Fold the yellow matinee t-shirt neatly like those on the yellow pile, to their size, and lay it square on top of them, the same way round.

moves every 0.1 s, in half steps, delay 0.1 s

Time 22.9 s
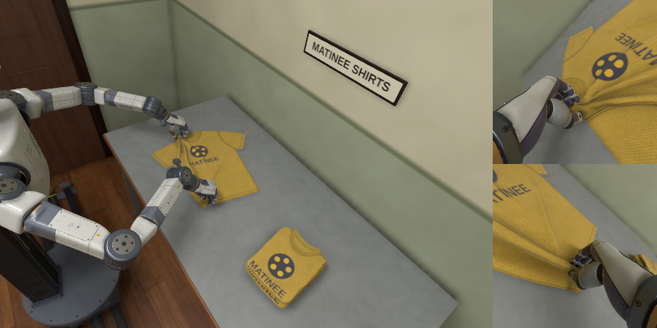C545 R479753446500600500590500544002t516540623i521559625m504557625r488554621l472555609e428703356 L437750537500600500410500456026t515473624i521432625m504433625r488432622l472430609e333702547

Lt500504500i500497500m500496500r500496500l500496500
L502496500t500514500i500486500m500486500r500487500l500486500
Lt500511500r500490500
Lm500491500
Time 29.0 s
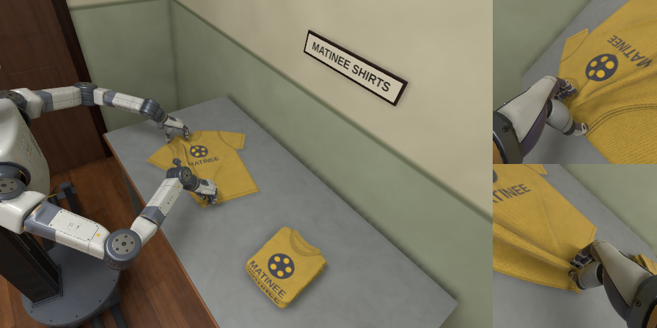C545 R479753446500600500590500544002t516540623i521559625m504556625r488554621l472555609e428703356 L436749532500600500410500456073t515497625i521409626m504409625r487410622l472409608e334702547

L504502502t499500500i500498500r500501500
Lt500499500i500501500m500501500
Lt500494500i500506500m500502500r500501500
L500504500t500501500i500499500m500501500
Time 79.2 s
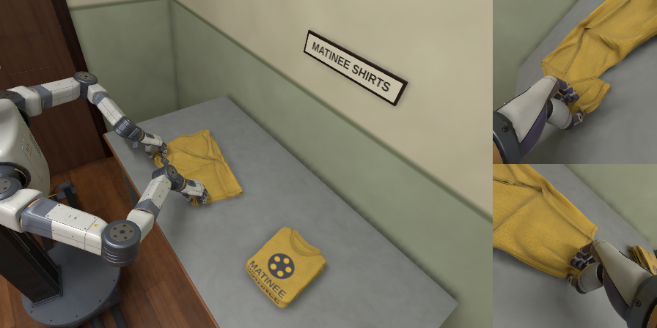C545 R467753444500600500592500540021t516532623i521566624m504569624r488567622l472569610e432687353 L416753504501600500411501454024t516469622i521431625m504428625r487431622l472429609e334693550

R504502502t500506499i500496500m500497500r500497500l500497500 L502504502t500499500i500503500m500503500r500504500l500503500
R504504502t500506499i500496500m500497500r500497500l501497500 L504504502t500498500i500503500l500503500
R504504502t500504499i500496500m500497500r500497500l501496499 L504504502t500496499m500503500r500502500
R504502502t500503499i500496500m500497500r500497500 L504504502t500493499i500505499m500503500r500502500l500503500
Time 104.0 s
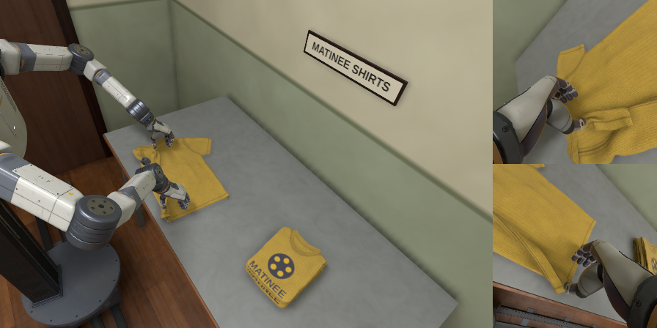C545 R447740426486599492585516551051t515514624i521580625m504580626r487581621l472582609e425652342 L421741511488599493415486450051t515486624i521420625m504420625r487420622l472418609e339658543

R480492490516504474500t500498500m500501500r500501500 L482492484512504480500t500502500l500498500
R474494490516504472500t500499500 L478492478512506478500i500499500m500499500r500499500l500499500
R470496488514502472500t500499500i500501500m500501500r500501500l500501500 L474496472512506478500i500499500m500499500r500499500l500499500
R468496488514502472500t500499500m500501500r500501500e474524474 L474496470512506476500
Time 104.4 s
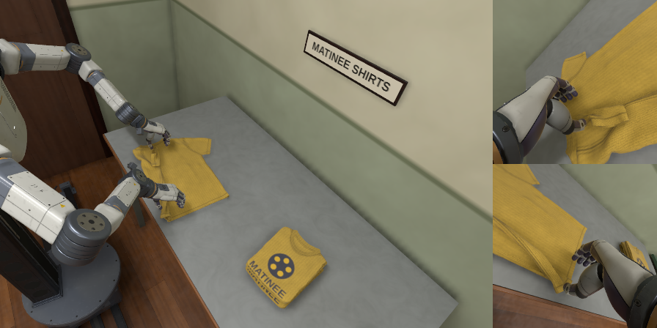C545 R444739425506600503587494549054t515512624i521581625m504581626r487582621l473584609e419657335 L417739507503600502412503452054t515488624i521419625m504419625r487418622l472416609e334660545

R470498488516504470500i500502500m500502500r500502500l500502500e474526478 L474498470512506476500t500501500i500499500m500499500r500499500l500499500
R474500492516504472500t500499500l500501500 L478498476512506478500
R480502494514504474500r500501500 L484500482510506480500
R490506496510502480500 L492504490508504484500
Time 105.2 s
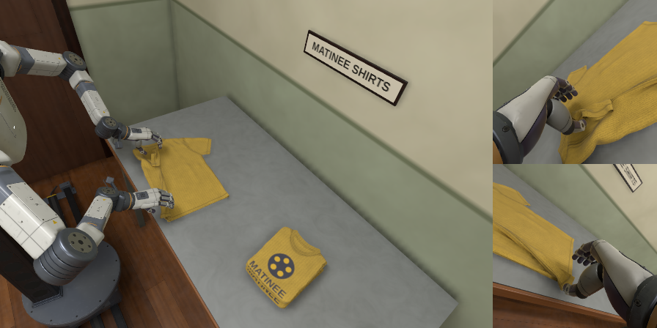C545 R438741423535592518582461543057t515511624i522583625m504583626r487583621l473586609e412666332 L412741501527595513414531459056t515489624i521418625m504418625r487417622l472415609e328668543

R500534500502500496500 L500524502502500496500
R500530502502500496500 L500522500502500496500
R502526502 L502518502
R512514506 L510508508500500498500
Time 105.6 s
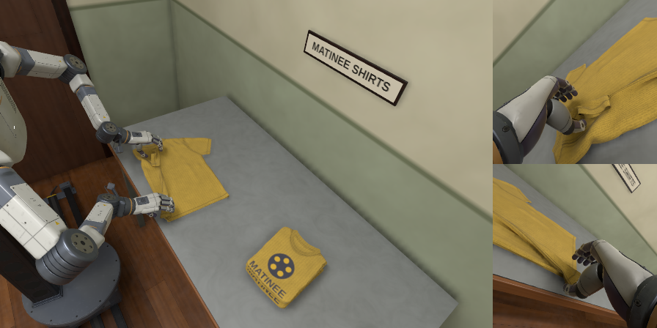C545 R438747423537591519580458542057t515511624i522583625m504583626r487583621l473586609e411670334 L413745501530594515415533460056t515489624i521418625m504418625r487417622l472415609e328671541

R520504510 L518502512
R524494512e512494510 L524496514
R522490510e512490508 L524492516
R520486506e510490504 L526488516
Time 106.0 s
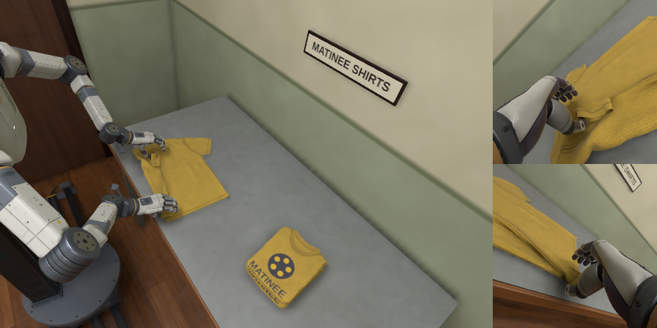C545 R442748425537591519580458542057t515511624i522583625m504583626r487583621l473586609e412670336 L416746504530594515415534460056t515489624i521418625m504418625r487417622l472415609e330670541

R520484504e508490500 L526488516
R522484506e508490502 L528490514
R526486508e508490504 L532492516
R530492510e510492508 L534500519
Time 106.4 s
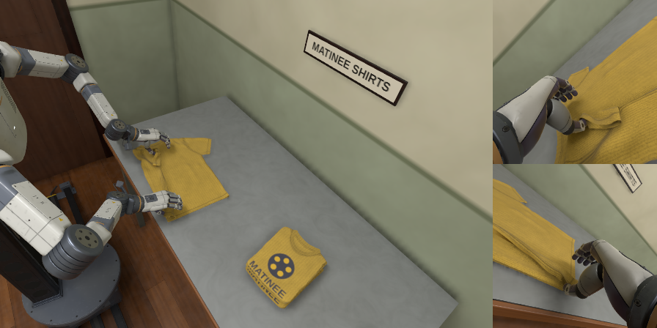C545 R446745427537591519580458542057t515511624i522583625m504583626r487583621l473586609e414667336 L422743507531594515415534460056t515489624i521418625m504418625r487417622l472415609e332668541

R534496513500500502500 L534506519
R536500515498500504500 L536508521
R540504515498500504500 L536510521e522498490
R540510517498500504500 L536510521e522498488
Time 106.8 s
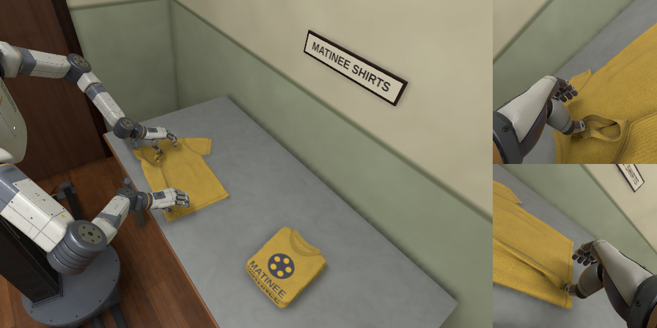C545 R454744429535592519581460543057t515511624i522583625m504583626r487583621l473586609e416667339 L430745511530594515415534460056t515489624i521418625m504418625r487417622l472415609e336668539

R540512519498500504500 L536508521e520498488
R542510519496500506500 L536508519e520500488
R538508517496500508500 L532506516e518500490
R524504510 L520502510
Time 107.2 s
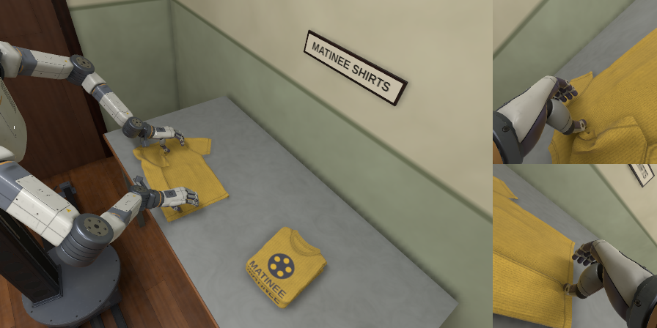C545 R462747433532593517583464543057t515511624i522583625m504583626r487583621l473586609e419666344 L437747515530594515415534460056t515489624i521418625m504418625r487417622l472415609e340668537

R508502504
hold
hold
hold
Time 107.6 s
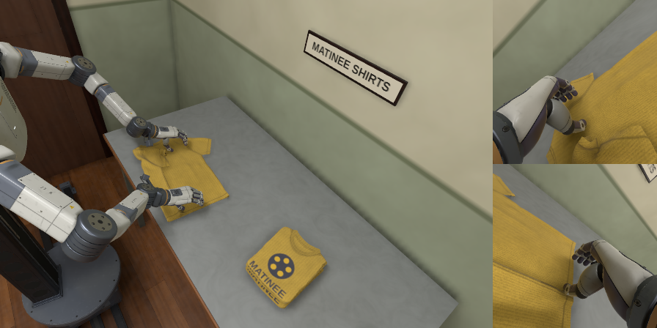C545 R464747434530594516583466543057t515511624i522583625m504583626r487583621l473586609e420666345 L439746516530594515415534460056t515489624i521418625m504418625r487417622l472415609e341668536

R500500500
hold
Re504502496 Le498506506
Re504506494 Le498508508
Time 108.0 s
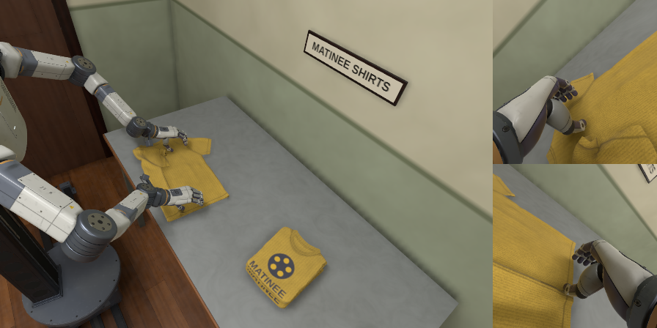C545 R464747434530594516583466543057t515511624i522583625m504583626r487583621l473586609e420666345 L439747516530594515415534460056t515489624i521418625m504418625r487417622l472415609e341668537

R500498500e504510490 Le498510510
Re504512490 L500498500e498510512
Re504514490 Le496514512
Re504514488 Le496516514
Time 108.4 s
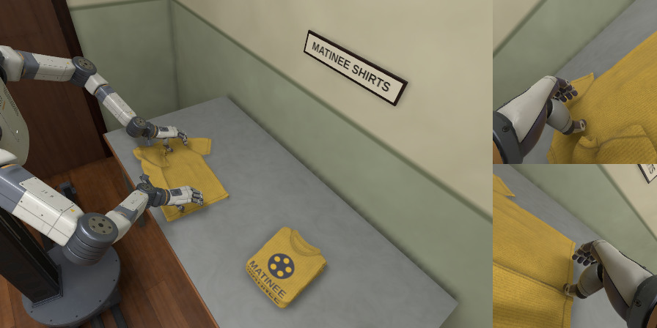C545 R464747434531594516583466543057t515511624i522583625m504583626r487583621l473586609e421669343 L439747516530594515415534460056t515489624i521418625m504418625r487417622l472415609e340671539

Re506516488 Le496518514
Re506520488 Le496520514
Re504520488 Le498518514
Re504520488 Le498518514
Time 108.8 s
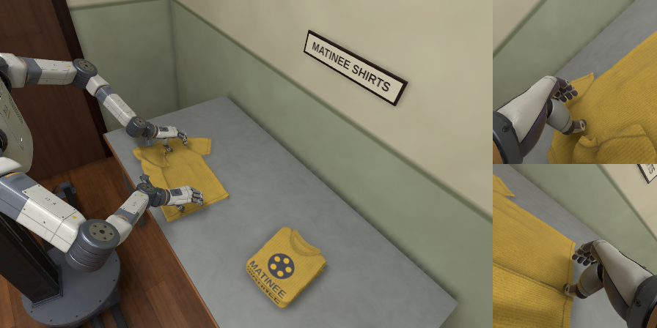C545 R464747433530594516583466543057t515511624i522583625m504583626r487583621l473586609e422673341 L439747516530594515415534460056t515489624i521418625m504418625r487417622l472415609e340675542

Re504520488 Le498520512
Re504520488 Le496522512
Re504520490 Le496520512
Re504522490 Le498520512
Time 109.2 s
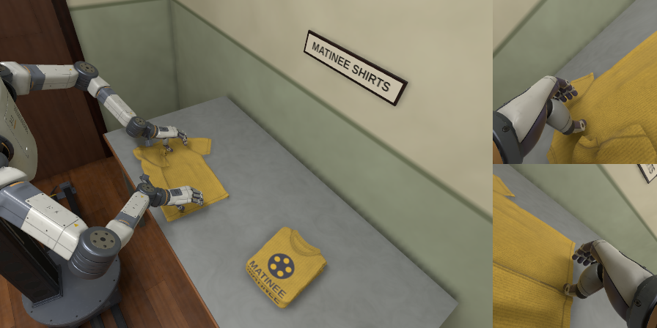C545 R464747434530594516583465543057t515511624i522583625m504583626r487583621l473586609e423677338 L439746516531594515415534460056t515489624i521418625m504418625r487417622l472415609e339679544

Re502522490 Le498520510
Re502522490 Le498520510
Re502522492 Le498520510
Re502522492 Le498522510
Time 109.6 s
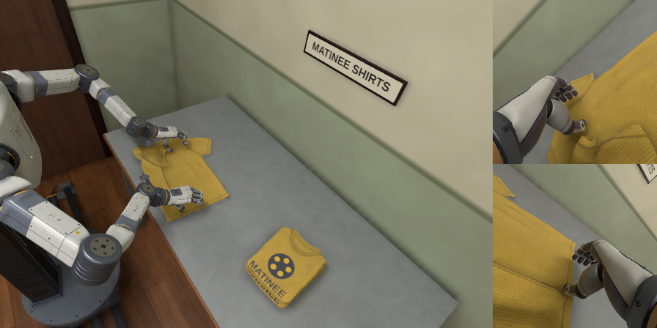C545 R464747434531594516583465543057t515511624i522583625m504583626r487583621l473586609e423682336 L439746516530594515415534460056t515489624i521418625m504418625r487417622l472415609e338683546

Re502520492 Le498518508
R500502500e502516494 Le498516506
Re500512496 L502500500e498512504
Re500512496 Le498510504
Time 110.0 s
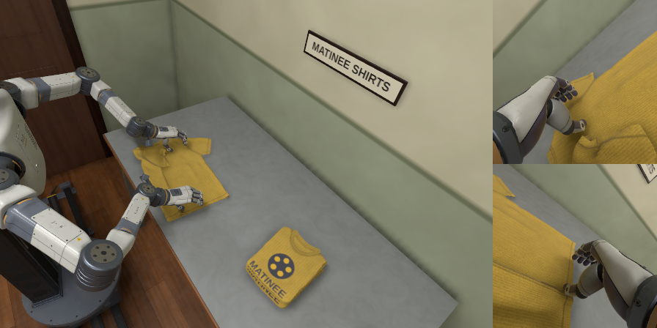C545 R464747433530594516583466543057t515511624i522583625m504583626r487583621l473586609e423685335 L439746516530594515415534460056t515489624i521418625m504418625r487417622l472415609e338687548

L500502500
Re500506498 Le498506502
hold
hold
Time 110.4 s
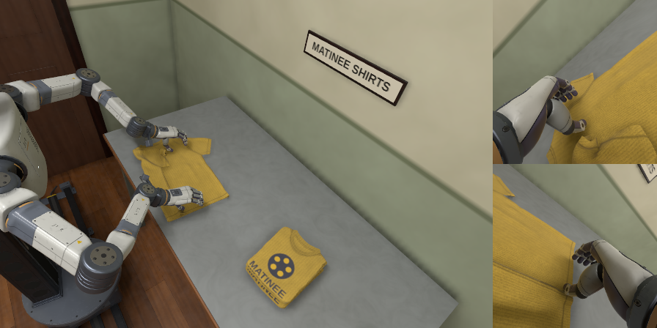C545 R464747433530594516583466543057t515511624i522583625m504583626r487583621l473586609e423687335 L439746516530594515415534460056t515489624i521418625m504418625r487417622l472415609e338688548

hold
hold
R500498500 L498496502
R500496500500500502500i499500500m500499500 L494492502498498500500
R500492502498500502500 L490488504498496502500
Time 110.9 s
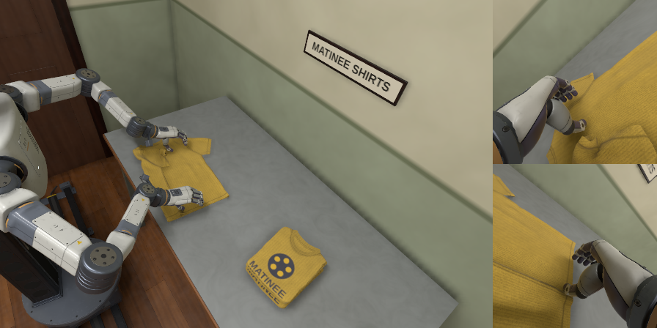C545 R464747433530594516583466543057t515511624i521583625m504583626r487583621l473586609e423686334 L438746516530594515415534460056t515489624i521418625m504418625r487417622l472415609e337688548

R500492502i500499500r500499500l500499500 L488488504498496504500
R502490502498498502500 L486490502
R504492502t500502500m500499500 L482496502498498504500
R504490502500500502500t500501500 L478500500498498504500
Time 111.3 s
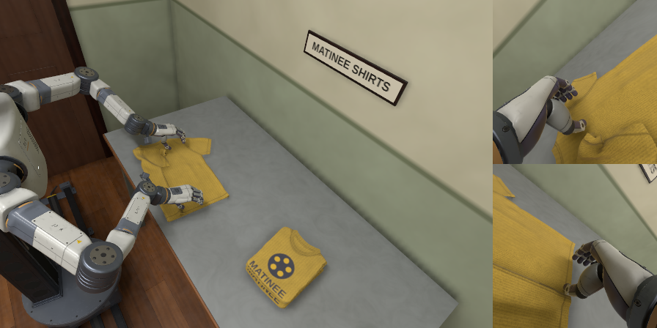C545 R464745434529595515584468544056t515511624i521582625m504582626r487583621l473585609e424685335 L436744517528595514415532457056t515489624i521418625m504418625r487417622l472415609e335686550

R504490504500500504500t500501500i500499500r500499500l500499500 L476502500498498504500
R506490504498500504500 L480506498498500504500
R506490504t500501500m500499500r500499500 L486510498
R506494504498498502500i500499500 L492516500
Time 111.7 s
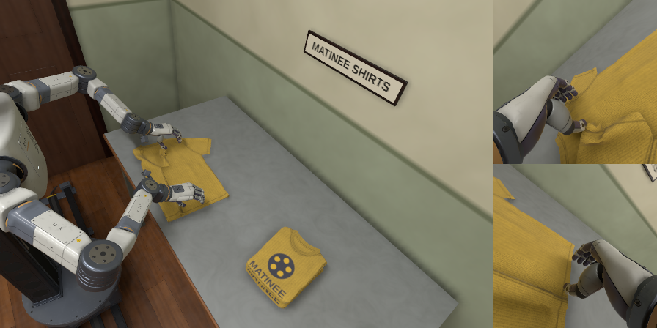C545 R465743434527595514584470545054t515512624i521581625m504581626r487582621l473583609e425684336 L431744517526596513415529456056t515489624i521418625m504418625r487417622l472415609e333686551

R508494504498498504500r500499500l500499500 L496520500
R510496506 L500520502
R510496508498500504500t500501500m500499500r500498500l500499500 L502518500
R512500508496500506500t500505500i500497500m500498500 L506512504e508498498
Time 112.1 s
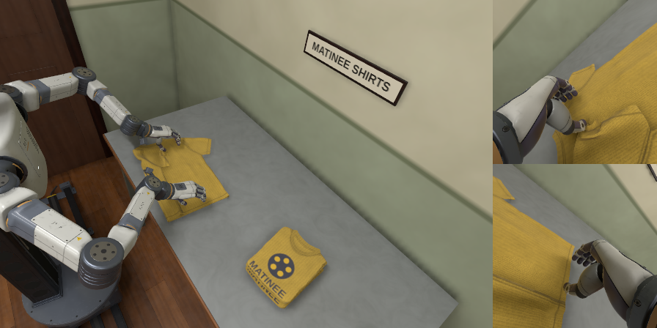C545 R467742435525596513584472546053t515513624i521581625m504581626r487581621l473583609e425683337 L430748517525596513415528456056t515489624i521418625m504418625r487417622l472415609e333688550

R516500510496498506500t500501500i500499500m500499500r500498500l500498500 L512504506
R520500514498498506500t500505500i500497500m500498500 L514500508
R526498516498498506500t500499500i500499500m500499500r500498500l500498500 L514500508
R530500518496498506500t500505500i500497500m500498500e514488528 L516500508
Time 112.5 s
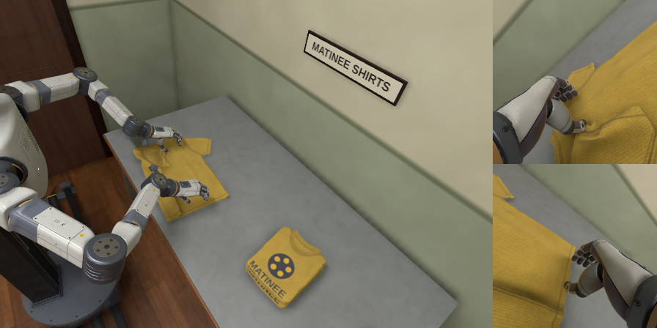C545 R470742438520597511585477547047t515516624i521578625m504579626r487579621l473581609e427682340 L433749518525596513415528456056t515489624i521418625m504418625r487417622l472415609e334688550

R532502522496498506500t500499500i500499500m500499500r500498500l500498500e515486534 L516500508
R534502523496500506500t500505500i500497500m500498500l500499500 L516500508
R536500525496500506500t500499500i500499500m500499500r500498500l500498500 L514498508
R538500525496498506500t500505500i500497500m500498500 L510492506500500502500
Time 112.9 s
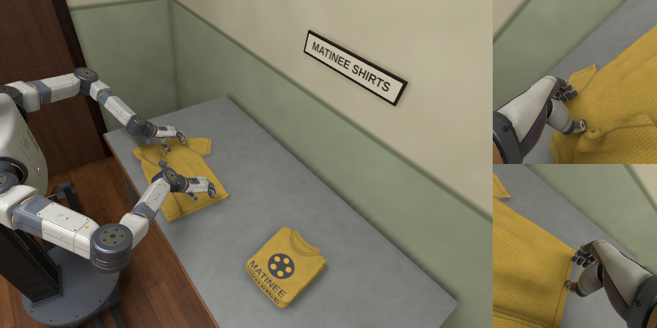C545 R477742442515598508586482549043t515519624i521576625m504577626r487577621l473579609e430680348 L436749520525596513415528456056t515489624i521418625m504418625r487417622l472415609e336688549

R538502525496498506500t500499500i500499500m500499500r500498500l500498500 L506486504498498502500t500499500i500501500l500501500
R536502525498498506500t500505500i500497500m500498500 L508482502498498504500
R534502525498498506500t500499500i500499500m500499500r500498500l500498500 L510480504t500498500m500501500r500501500l500502500
R532502520496500506500m500498500l500499500 L514478508498500504500t500499500i500501500
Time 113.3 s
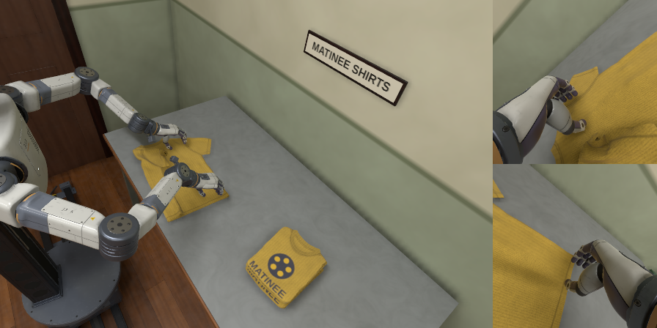C545 R484742447510599506586488550038t515521624i521574625m504575626r488575622l473577609e433679356 L438746521523597512414526455055t515488624i521418625m504418625r487417622l472416609e337685549

R530502518496500506500t499500500i500499500m500499500r500498500l500498500 L518480510498498504500r500503500l500502500
R524504516496498506500t500501500m500498500l500499500 L524486510496498504500t500494500i500503500m500502500r500502500
R520504512498498506500t500501500 L530492514496498506500t500497500i500503500m500504500r500503500l500503500
R516504510498500504500 L542496523496498508500t500495500m500502500l500502500e530486486
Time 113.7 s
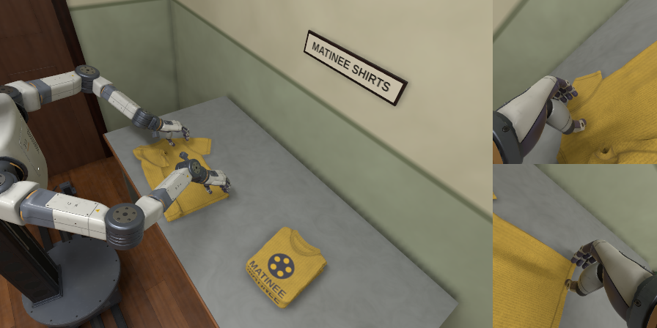C545 R490743451506600503586494551037t515521624i521572625m504573625r488573622l473575609e434679362 L442743523520597510414523454050t515485624i521420625m504419625r487420622l472418609e340683548

R514504508498500502500e504494520 L554498527496498508500t500498500i500503500m500504500r500503500l500503500e540488479
R510506508498500502500 L566500533496496508500t500496500m500501500e550488471
R510504506 L573500537494496510500t500498500i500504500m500504500r500504500l500503500
R508508504498500502500 L573500539494498510500t500497500i500502500m500501500
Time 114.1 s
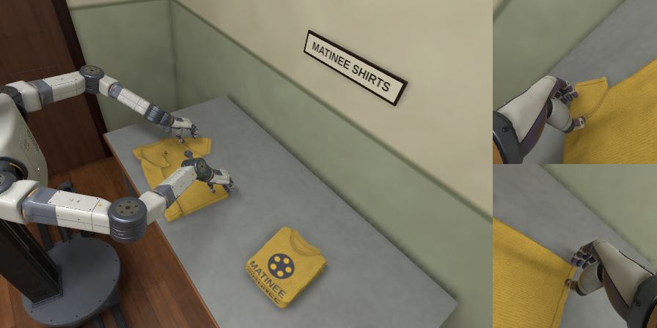C545 R493744453503600502586496551037t515521624i521572625m504573625r488573622l473575609e434678366 L453743529513599507414515451043t515481624i521424625m504423625r487423622l472421609e351681542

R508508506 L571498537494498508500i500503500m500504500r500504500l500503500
R506510506 L558500533496496508500t500497500m500501500
R506508504500500502500 L546502527496496508500t500499500i500502500m500503500l500502500
R506508502 L532504520498498506500t500496500i500502500
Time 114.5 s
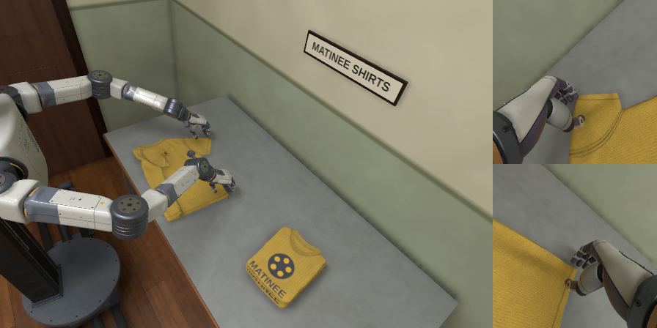C545 R494746454502600501586497552037t515521624i521572625m504573625r488573622l473575609e434679369 L467743536506600503414506449037t515479624i521427625m504426625r487427622l472424609e362681532

R504508504498500502500 L524508516498500504500t500501500i499500500m500501500
R504510504 L518512514t500501500i500500501
R502508502 L514516512500500502500i500499500
R502508500500500502500 L510518508500500502500
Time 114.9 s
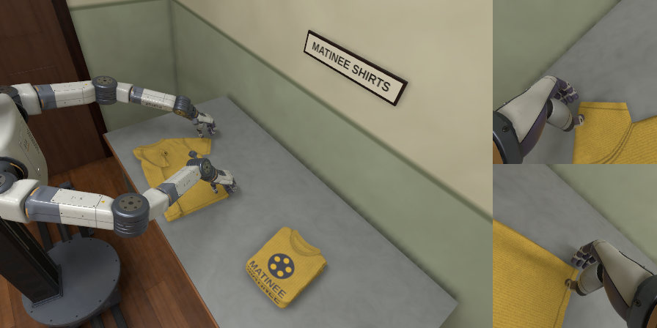C545 R495748454501600500586499552037t515521624i521572625m504573625r488573622l473575609e434680371 L471745539503600501414503449036t515479624i521427626m504427625r487427622l472425609e367683525

R502508500 L510516504498500502500
R502506500 L506516504498500502500
R500506502 L502514502500500502500i500501500
hold
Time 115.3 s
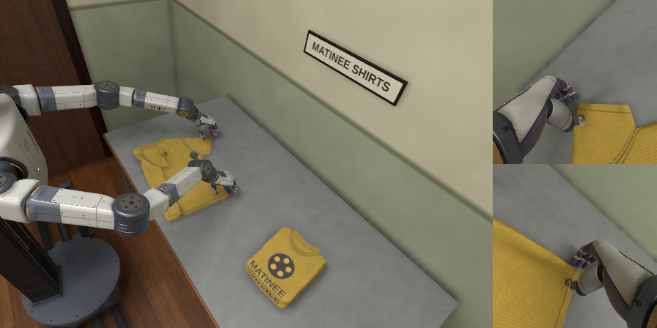C545 R495749454500600500586500552037t515521624i521572625m504573625r488573622l473575609e434681371 L473749540501600500414501449037t515479624i521427625m504427625r487427622l472425609e370685521

hold
hold
R502502498 L498506498
R502508496498502500500 L498512496500500502500
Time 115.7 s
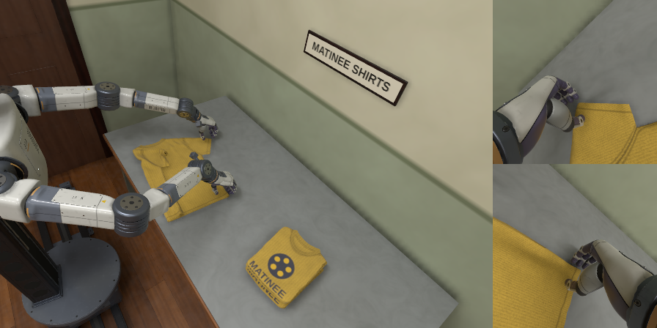C545 R495749455500600500586500552037t515521624i521572625m504573625r488573622l473575609e434681372 L473749540501600500414501449036t515479624i521428625m504427625r487427622l472425609e370685521

R500512496 L496516496
R500514498 L496514496
R500512498 L496512500
R500510500 L500508500
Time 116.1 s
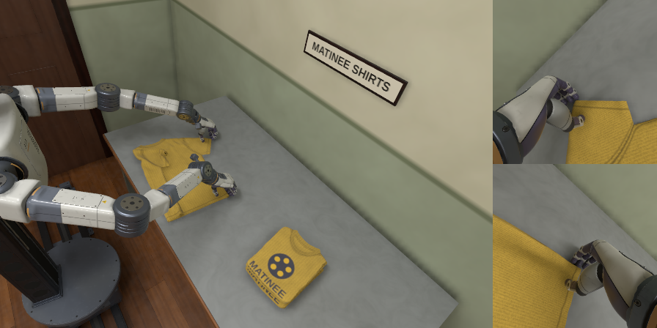C545 R495752454500600499586500551037t515521624i521572625m504573625r488573622l473575609e434682372 L472752539500600500414500449036t515479624i521428625m504427625r487427622l472425609e370687520

R500508500 L502506500
R500506500 L502504500
L500502500
hold
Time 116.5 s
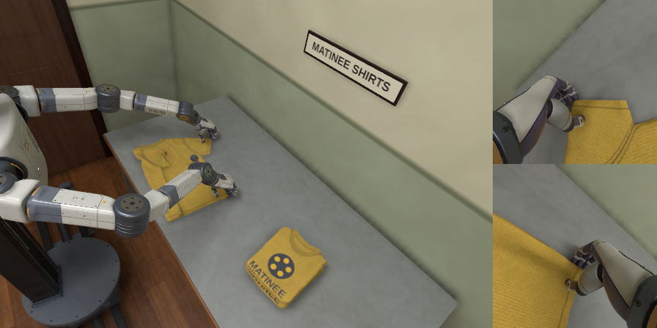C545 R495753454500600499586500551036t515521624i521572625m504573625r488573622l473575609e434683372 L472753539500600500414500449036t515479624i521428625m504427625r487427622l472425609e370687520

hold
Rr500496500l500495500 Lr500503500l500503500
Rt501506499i500497499m500498499r500494500l500493500 Lt500495500i500503500m500502500r500506500l500506500
Rt501511498i500494499m500496499 Lt501489498i500505499m500503499
Rt501514497i500492499m500496499r500497500 Lt501486497i500507499m500505499l500504500
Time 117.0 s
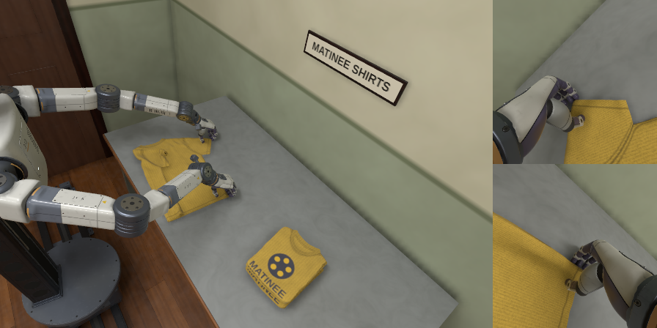C545 R495753454500600499586500551033t515523624i521571625m504572625r488569622l472570609e434683372 L472753539500600500414500449033t515477624i521429625m504428625r487431622l472429609e370687520

Rt501511497m500497499r500498500 Lt501487497i500507499m500505499r500503500l500503500
R500500500t501508498i500495499m500497499r500497500l500498500 L498502500r500503500l500503500
R498500498t500505499i500496499m500496500r500497500l500497500 Lt500495499i500504499m500504499r500504500l500504500
R496500498r500497500l500497500 L496500498t500497500i500503500m500503500r500503500
